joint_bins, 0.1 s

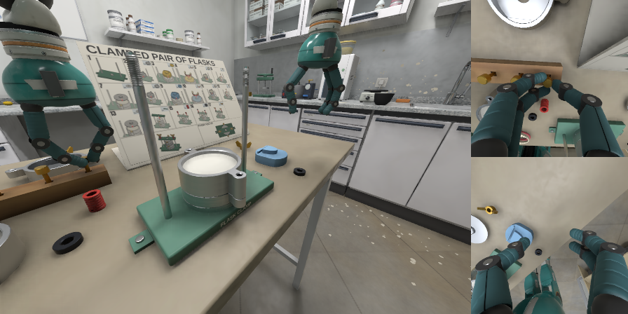R joints 92 99 -74 106 -77 84 -31, 435 -419 127, 1 0 -100, -51 -86 0, 62, tips 0 -40 145, 12 39 146, -12 40 147. L joints 106 38 -83 77 -84 83 -15, 545 48 61, 0 0 -100, 25 -97 0, 3, tips 0 11 145, 12 -13 147, -12 -6 146. Torso joints 449. Base. Head -32 24. Camera 184 -48 175, 78 -48 -41, -52 -85 0

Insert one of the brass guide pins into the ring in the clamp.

128 128 128 128 128 128 128 128 128 128 128 128 128 128 128 128 128 128 128 128 128 128 128 128 0 128 128 128 128 128 128 128 128 128 128 128 128 128 128 128
